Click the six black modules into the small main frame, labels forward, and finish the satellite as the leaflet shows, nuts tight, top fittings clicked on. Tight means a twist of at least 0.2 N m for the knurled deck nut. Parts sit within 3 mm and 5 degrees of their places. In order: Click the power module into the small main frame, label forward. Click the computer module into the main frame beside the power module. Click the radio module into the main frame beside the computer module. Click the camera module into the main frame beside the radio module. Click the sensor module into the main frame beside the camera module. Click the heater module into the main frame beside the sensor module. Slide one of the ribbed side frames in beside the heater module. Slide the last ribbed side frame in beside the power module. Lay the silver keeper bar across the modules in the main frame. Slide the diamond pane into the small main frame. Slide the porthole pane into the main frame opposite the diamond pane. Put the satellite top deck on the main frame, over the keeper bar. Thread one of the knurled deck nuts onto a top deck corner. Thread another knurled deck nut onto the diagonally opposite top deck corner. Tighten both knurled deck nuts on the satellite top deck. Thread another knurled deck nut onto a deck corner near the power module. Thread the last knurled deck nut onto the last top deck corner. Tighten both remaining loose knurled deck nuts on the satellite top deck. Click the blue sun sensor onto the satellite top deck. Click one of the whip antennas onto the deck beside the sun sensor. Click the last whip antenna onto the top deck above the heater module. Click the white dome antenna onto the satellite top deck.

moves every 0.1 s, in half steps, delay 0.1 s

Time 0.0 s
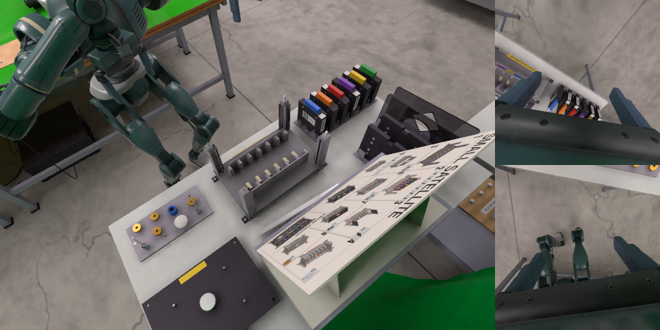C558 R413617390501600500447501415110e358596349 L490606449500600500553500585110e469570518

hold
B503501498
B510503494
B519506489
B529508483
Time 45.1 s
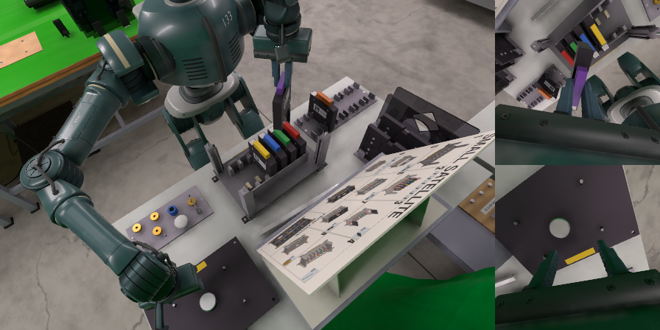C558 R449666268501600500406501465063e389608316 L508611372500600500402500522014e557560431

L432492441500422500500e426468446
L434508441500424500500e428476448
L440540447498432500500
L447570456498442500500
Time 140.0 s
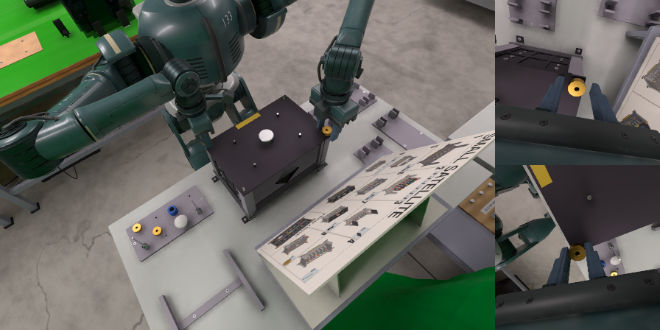C558 R458644360500600500542500409025e395587317 L538646363500600500555500416042e561567430

R500508500500522500500e500494502 L500498500500522500466
R500504498500548500500 L500500500500546500500
R500504498500578500500 L500500500500574500500
R500504500500602500500e500488504 L498500500500594500500
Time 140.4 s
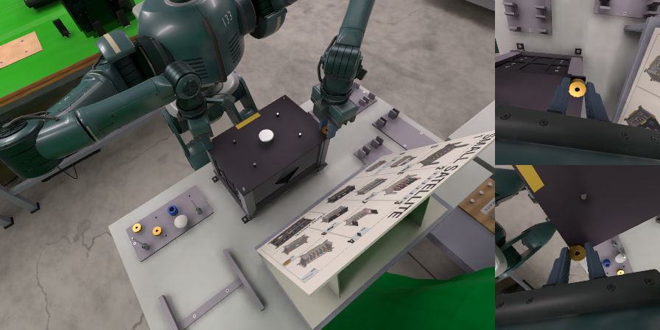C558 R458645360501600501520500402025e395586318 L538646363500600500534500406024e563570430

R500504500500612500500 L498500500500604500500
R500504500500614500500e500482506 L498500500500606500500e510516503
R500504500500614500500 L500500500500608500500
R500502500500614500500 L500500500500608502500
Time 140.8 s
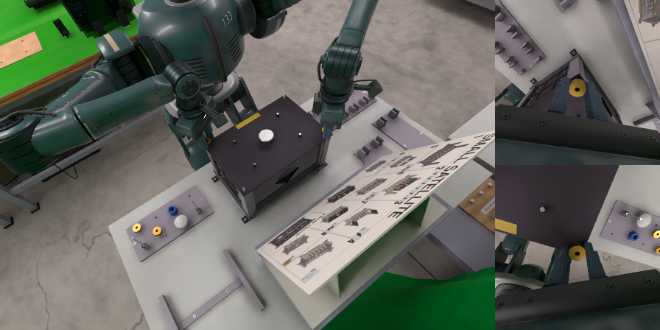C558 R458645360501600500443501418025e394582319 L538646363500600500460500408024e565574430

R500502500500614502500e500484504 L500498502500606502500
R500502500500616500500e499478508 L500498502500608500500
R500502500500616500500 L500498502500608500500
R500502500500614500500e499480508 L500498502500606500500e506514502
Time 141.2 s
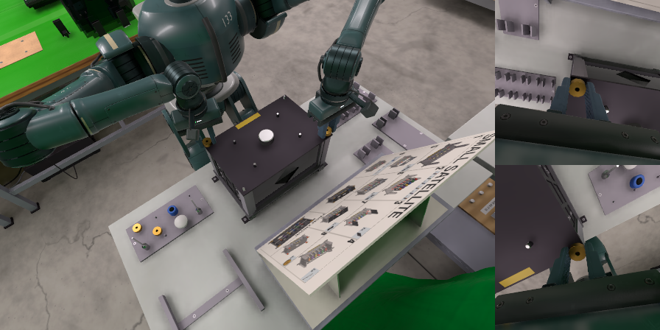C558 R458645360501600500403501476025e394579320 L538646362500600500411500455024e567577430

R500502500500614500500 L500498502500606500500
R500502500500614500500e501478510 L500498502500608500500
R500502500500614500500 L502498502500608500500
R500502500500614500500 L502498502500606500500
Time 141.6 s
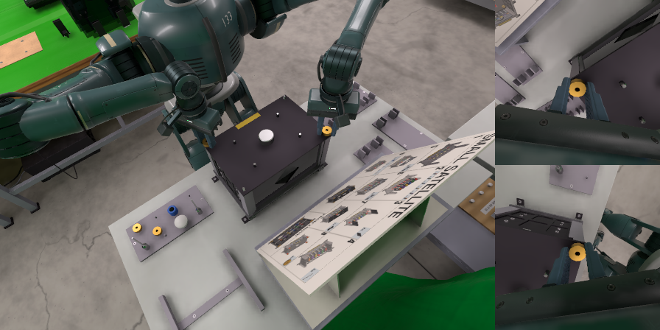C558 R457645360501600500423501564025e394574322 L538646362500600500409500540024e569582430

R502502500500614500500e501478510 L502498502500608500500e504510502
R502502500500614500500 L502498502500608500500
R502502500500614500500e503476512 L502498502500606500500
R502502500502614500500 L502498502500606500500
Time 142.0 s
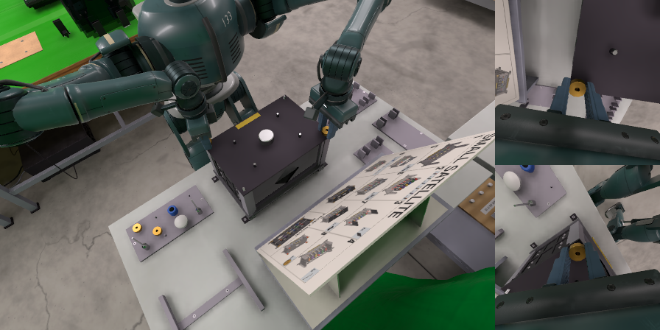C558 R457645360501600500496500600025e394570324 L538646363500600500464500593024e570584430

R502502500502614500500e501474514 L502498500500608500500
R502502500500614500500 L502498500500608500500
R502500498500614500500 L502498500500606500500e502508500
R502500498500614500500 L502498500500606500500
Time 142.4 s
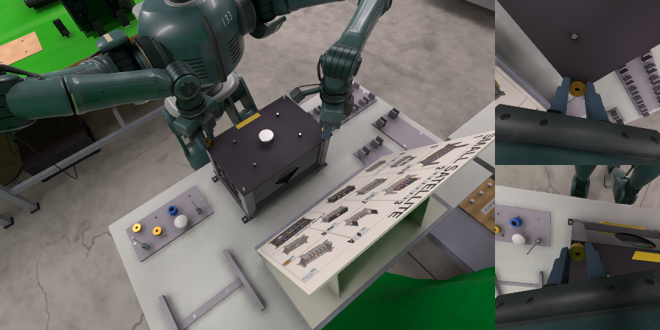C558 R457645360501600500564500577025e394566327 L538646363500600500532500595024e570587430

R502500498500614500500e506468521 L502498500500606500500
R502500498500614500500 L502498500500608500500
R502500498500612500500 L502498500500608500500
R502500498500610500500e506468527 L502498500500604500500e500506500
